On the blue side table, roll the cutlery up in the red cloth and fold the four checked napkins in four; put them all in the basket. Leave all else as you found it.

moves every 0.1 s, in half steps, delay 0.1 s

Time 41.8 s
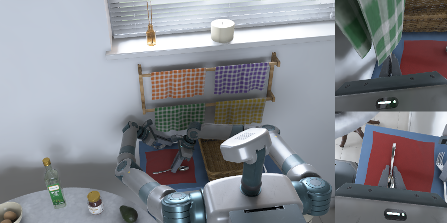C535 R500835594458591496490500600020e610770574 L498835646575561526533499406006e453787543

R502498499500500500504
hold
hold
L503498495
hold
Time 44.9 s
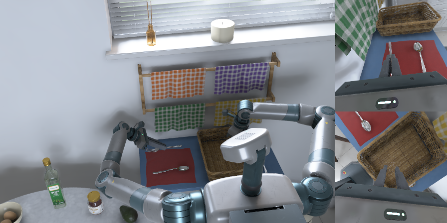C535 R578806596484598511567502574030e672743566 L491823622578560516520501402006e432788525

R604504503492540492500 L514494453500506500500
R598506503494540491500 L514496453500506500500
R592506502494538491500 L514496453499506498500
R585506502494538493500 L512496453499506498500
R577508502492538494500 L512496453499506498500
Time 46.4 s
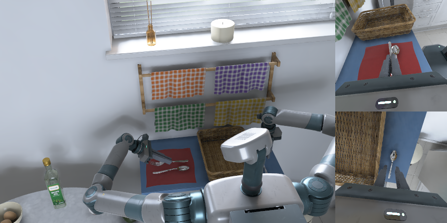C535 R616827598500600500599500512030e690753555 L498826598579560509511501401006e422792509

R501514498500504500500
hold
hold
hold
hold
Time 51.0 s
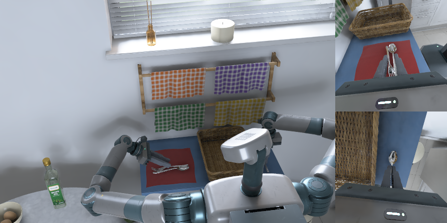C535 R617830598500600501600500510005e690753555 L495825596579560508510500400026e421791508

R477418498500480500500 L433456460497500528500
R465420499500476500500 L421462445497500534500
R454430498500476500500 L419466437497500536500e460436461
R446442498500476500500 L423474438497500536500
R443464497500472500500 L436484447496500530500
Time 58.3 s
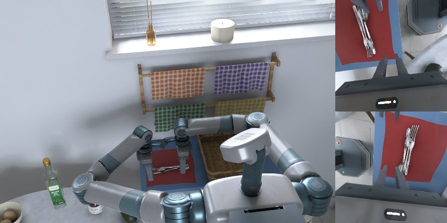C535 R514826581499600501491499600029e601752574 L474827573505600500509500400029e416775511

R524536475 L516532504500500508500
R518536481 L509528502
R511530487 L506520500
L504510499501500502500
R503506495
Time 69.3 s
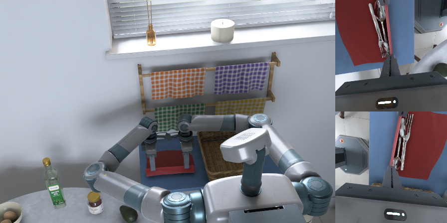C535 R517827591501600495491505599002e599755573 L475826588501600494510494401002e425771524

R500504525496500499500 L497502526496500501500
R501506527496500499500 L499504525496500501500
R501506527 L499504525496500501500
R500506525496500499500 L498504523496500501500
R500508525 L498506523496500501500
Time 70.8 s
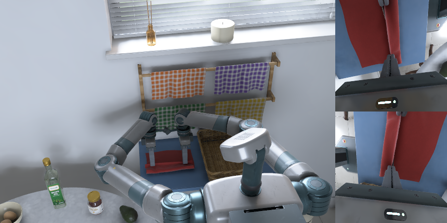C535 R516832603501599486491514599002e590759570 L474831600501599486510486402002e434772534

R504498499502500499506 L500498500502500501506
R502498501504500499516 L501498504504500501516
R502496506506500500500 L502498508506500500500
R500496508506500500508 L503498510506500500508
R501496512507500502500 L503498512506500500500
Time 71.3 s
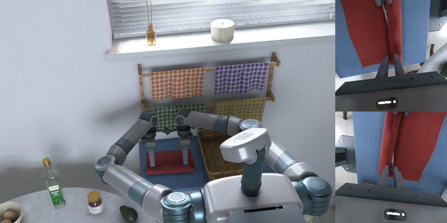C535 R516832604502599488491512599026e590759570 L474831601501599488510488401026e434772533

R500498515507500502500 L502498514509502502500
R500500516509498502500 L502498514509502502500
R500500516508498500504 L500498515509500502504
R500500516508500500500 L500498515508500500500
R499500519508500500500e490494494 L500500516508500500500
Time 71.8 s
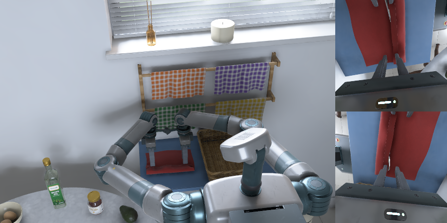C535 R516832607501600494490506599030e590758570 L473831604500600494510494401030e433772533

R501502518507500502500 L500502516506500500500e505500505
R501502518507500502500 L500504516506500500500
R501502518 L500506516506500500500
R500504516506500500500 L502508516506500500500
R501504512 L501508512
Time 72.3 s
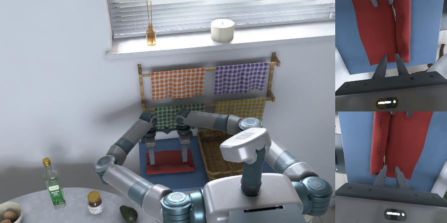C535 R515833612500600498490502600030e589757570 L473832608500600498510498400030e434773533

R501502510 L500506508502500501500
L501502504502500501500
hold
hold
hold
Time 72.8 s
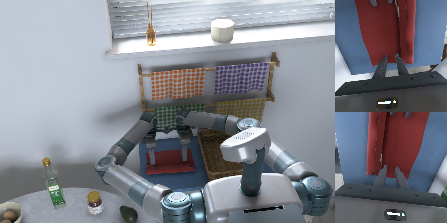C535 R515833614500600500490500600030e588758570 L473834609500600500510500400030e434773534

R503502495 L501500498
R502510493 L503508495
R502516491502502501500 L502514493
R502518491 L502518491
R503516495 L502516493
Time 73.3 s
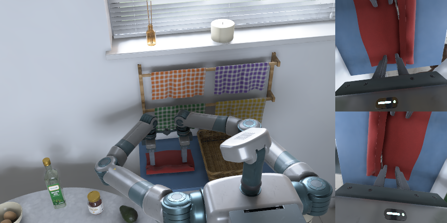C535 R515836613500600501491499600030e589759570 L473836609500600500510500400030e434774533

R503510497500500500500 L503512495
R501506498
R501502498 L502504499
R503502495 L501504496
R503502489 L503502489
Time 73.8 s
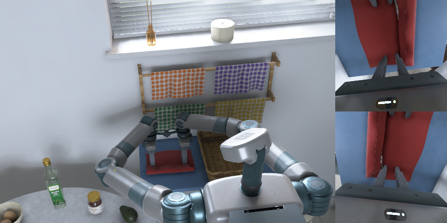C535 R515837612500600500491500600030e589760570 L473837608500600500510500400030e434775533

R504502482 L504502482
R504502478 L504502478
R504502476 L504502476
R503502474 L504500476
R503502474 L502502477
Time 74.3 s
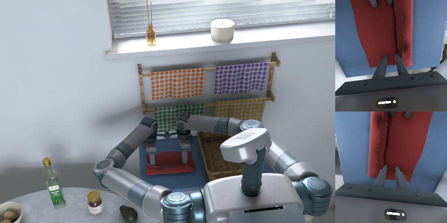C535 R515837609500600501491499600030e591760571 L474837605500600501510501400030e432776531

R504502476 L502502477
R506502476 L504500476
R506502476 L504500476
R506502476 L504502476
R504502476 L504502476
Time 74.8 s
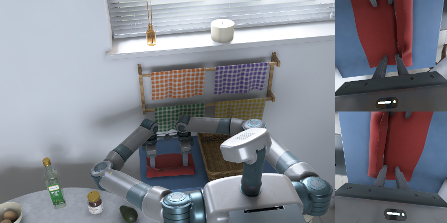C535 R516837605500600501491499600030e594760572 L474837601500600501510501400030e430776528

R504502476 L504500476
R504502476 L504500476
R504502476 L504500476
R504502476 L504500476
R504502478 L503500479
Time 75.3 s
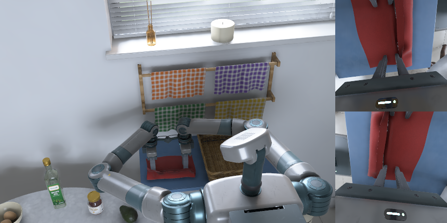C535 R516837600500600501491499600030e597760572 L475837596500600501510501400030e427776525

hold
hold
hold
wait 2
R503496497 L501494498498500501497
R502488499500500500497 L502488499
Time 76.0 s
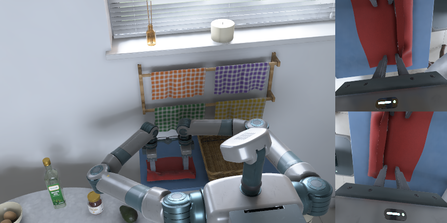C535 R516837599500600500491500600030e597760572 L474837595500600500510500400030e427776525

R502480506 L502480506
R501476512498498501500 L502474514
R499478521 L500478525
R498484532 L499484535
R497490542 L496490547500498500497
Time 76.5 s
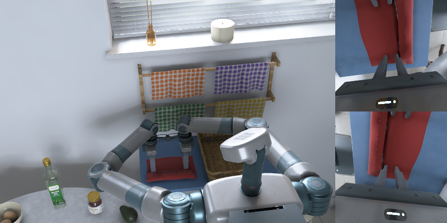C535 R516834601500600500490500599027e597759572 L474834597500600500510500400027e428775526

R498494548502502499497 L496492555
R498496546 L496494555
R499498542 L497498549
R499502535 L498504538
R499508527 L498508530
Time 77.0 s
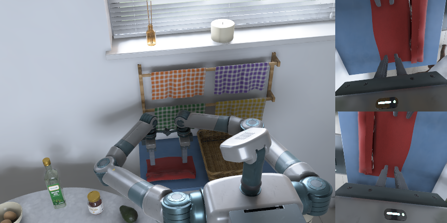C535 R515833610500600500491500600024e591759571 L473833608500600499511499401024e434774533

R499510519 L499510521
R501508512 L500508515
R502504506
hold
hold
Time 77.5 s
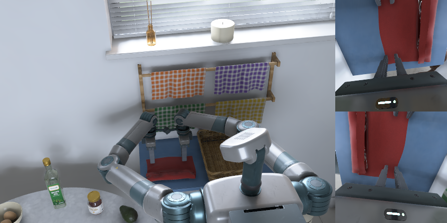C535 R515835615500600500491500600024e587760569 L473835613500600499510499401024e437774536

hold
R503500497 L502500499
R503506497501498502500 L502506499502502499500
R503510497 L502510499
R501512498 L501512498
R501510498500500500500 L501510498
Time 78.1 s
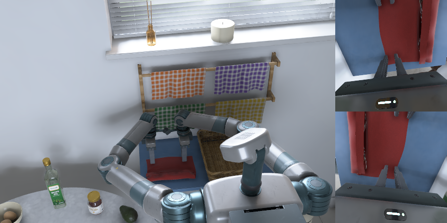C535 R515836615500600500490500599024e587761569 L473836613500600500510500400024e437775535

R501508498 L501508498
R501506498 L502506499
hold
R503504497500500500495 L501506498500500500495
R503504495 L503504495
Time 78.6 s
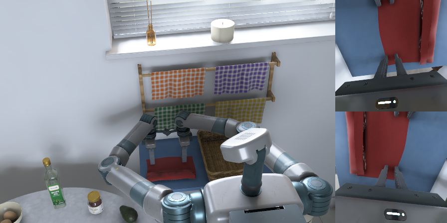C535 R515837615500600500490500599024e587761569 L473837613500600500510500400024e437775535

R503504495500500500496 L503504495500500500496
R502504493 L502504493
R502504493498500501496 L502504493500500500496
R504502491 L502504491
R504502491498500501497 L502504491500500500497
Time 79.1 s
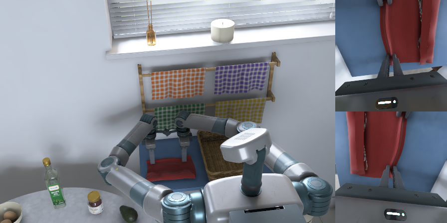C535 R515837614500600500490500599012e587761569 L473837612500600501510501400011e436776535

R504504491500500500500 L502502491
R504502493500500500497 L502502493498500501497
R504502493 L504502493
R504504493 L504502493
R504504491 L504504491
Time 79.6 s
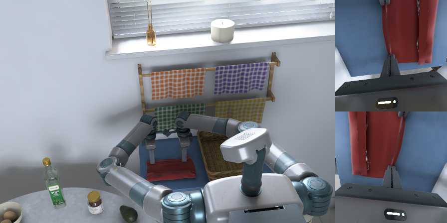C535 R515837613500600500490500599002e588761570 L473837611500600500510500400002e436776534

hold
R502502493 L502502493
hold
R503504497
L501504498
hold
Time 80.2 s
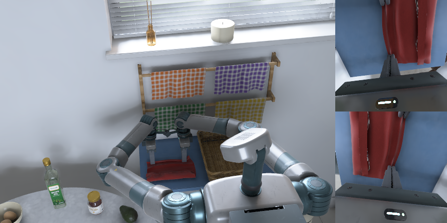C535 R515837612500600500490500599002e589762570 L473837610500600500510500400002e435776534

hold
R503498495 L503496495
R504490493 L502488491
R503478489 L503476487
R504468484 L504464484
R505462480500502500500 L505460480
R506464478 L504462478
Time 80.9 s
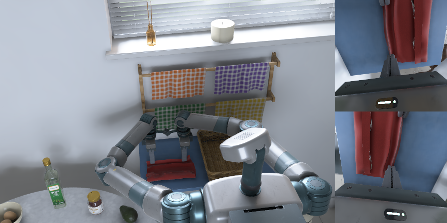C535 R515833610500600500490500599002e591759571 L473833608500600500509500400002e434774533

R504466478 L504466476
R504470478502500499500 L503466474502500501500
R505470474 L504466470504500501500
R506472469504500501500 L505464465506500500500
R505472465506500500500 L507466463506500500500
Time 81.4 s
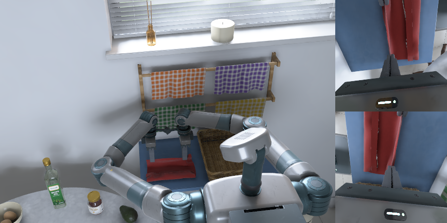C535 R516827606500600501490499600002e595756572 L474826603500600502510502400002e430772530

R505474465506500500500 L506468461506500500500
R505476464506500500500 L507472459506500500500
R504480462506500500500e516482504 L507476457506500500500
R504486462509500502500 L507482457506500500500
R506490461509500502500 L507490457507500502500
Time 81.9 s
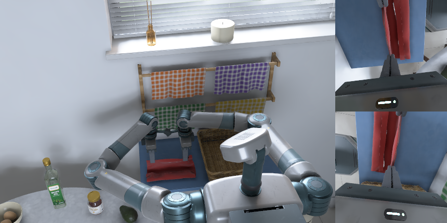C535 R516823599500600506490494599002e599753573 L475821595499600507510507401002e425771525

R506496459509500502500 L507496457509500502500
R507500457511500501500 L507500457511500501500
R507504457511500501500 L506504455513500501500
R507506457513500501500 L506504455513500501500
R505508457511500501500 L506508455513500501500
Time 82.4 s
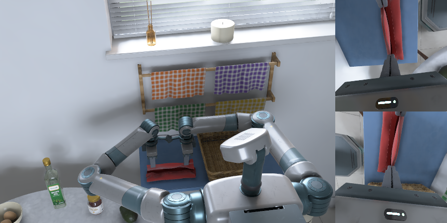C535 R517823590498599515491485598002e603751574 L476821585498599516510516402002e419772516

R506508459511500501500 L506508459511500501500
R506510461511500501500 L506510461511500501500
R507512463511500501500 L507514463511500501500
R505516464511500501500 L507516463510500499500
R505518465511500501500 L505520465508500500500
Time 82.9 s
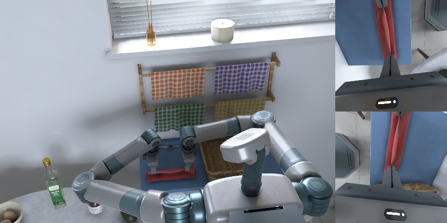C535 R518826582498597524491476597002e604752574 L477824578497597524509524403002e414773508

R503518466511500501500 L504522468508500500500
R504518470508500500500 L504524470509500502500
R505518474508500500500 L505522474509500502500
R504516478506500500500 L506520476508500500500
R505516480506500500500 L505520480506502500500
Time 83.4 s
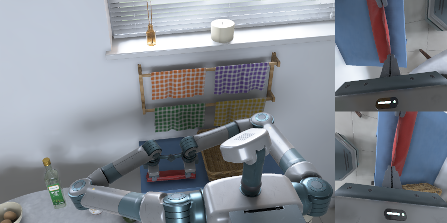C535 R518830577497596529491470595002e603754574 L477828572497595530509530405002e412775503

R504516482504500501500 L504520482
R504516482504500501500 L502520485504500501500
R503514487504500501500 L503518487
R503510489 L503514489
R502506493 L502510491502500501500
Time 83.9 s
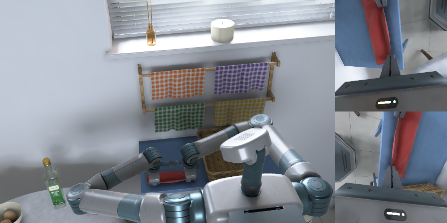C535 R519833573497594533491467594002e602756574 L477833569497594533509533406002e411777499

R503504495 Le497496497
L501502498
L502498499
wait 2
R501498498502500501500 L503498495
L502498493502500499500
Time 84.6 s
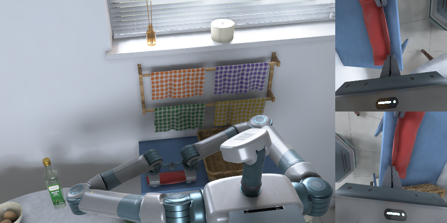C535 R519834573497594533491467594002e601757574 L477834568496594534509534406002e410777498

R503498495504500501500 L503498489504500499500
R502500493506500500500e491492498 L503498487
R502500491e491492498 L503500487504500501500
R502500491506498500506e491494498 L503500489504500501506
R502500491e496500499 L503498489504500501500
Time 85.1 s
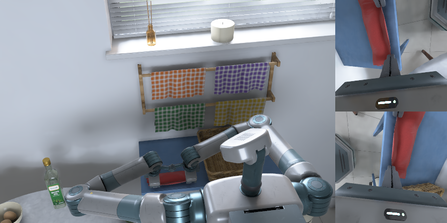C535 R519834572496593536491464593002e600756574 L478834567497593535509536407002e409776496

R504498491502500501506e493504498 L503498489502500499510
R504496491 L501496489
R503496489 L503498489500500500503
R504494484500500500500 L502494485
R505490482500500500507 L504490482500500500504
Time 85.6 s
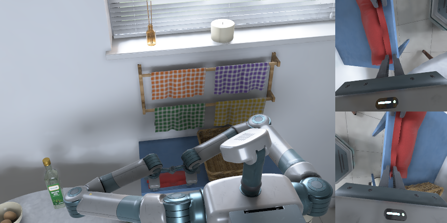C535 R519834570496592538491462592013e600756573 L478834564497593537509537408015e409776494

R507482481498500499500 L502480485498500501500
R510472485494500500507 L503470489494500500508
R516456490489500499500 L503454497489500499500
R523442494485500500506 L506440500485500498510
R526434497482504501500 L507436504483500498500
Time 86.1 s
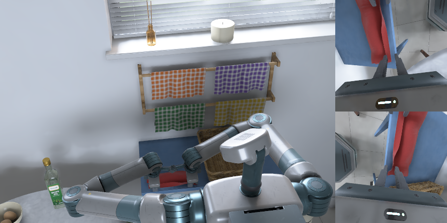C535 R520830567496594535491465593027e601753574 L478830562497594535509535407027e408774495

R527434499479510506505 L510440508483500498513
R524436504478518510500 L514450513483500498500
R523440510477524515505 L518456520483500498512
R523444517478526516500 L522460529483500498500
R522446521478528516505 L526464536484500500513
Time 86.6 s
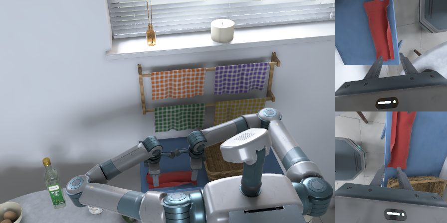C535 R525817568494597522500478598043e611748576 L480819564499597523510523403062e412770504

R522448527478528516500 L532470543484500500500
R520450530478528516500 L533474547485500500505e545482575
R517460526481522513500 L530482542487500499500e537482560
R512470522486516510500 L523488533491500498500
L513494519496500499500
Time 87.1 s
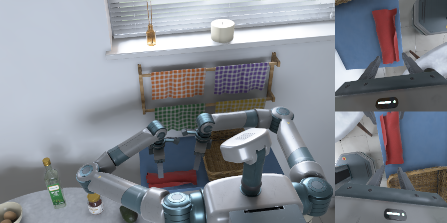C535 R530806574485599506523497597048e625748577 L486813574499599510510510401080e421767520

R503492503499504502503
hold
hold
hold
hold
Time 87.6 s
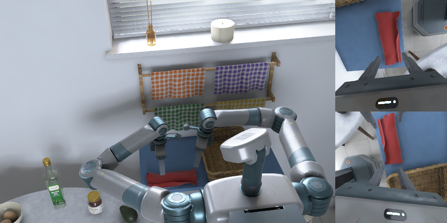C535 R530805575483598505525499597051e625748577 L487812576500600509510509401080e422766521

hold
hold
R498500501500498500500 L494494502500498494497
R492500500499494498505 L485490504501494487500
R484504502499492498500 L472484510502490477495
R476506502499490496505 L462480514504486470490
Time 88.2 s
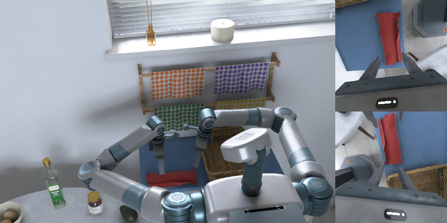C535 R529805576484599504523499597056e624749577 L485811577505599509513508401072e419766518

R472510503499488496500 L461478517505484465500
R472510503499488496504 L460478521505484465495
R472512505499488496500 L461476525505484465500
R472514505499488496503 L464476526505484465495
R471516506499488496500 L464476526505484465500
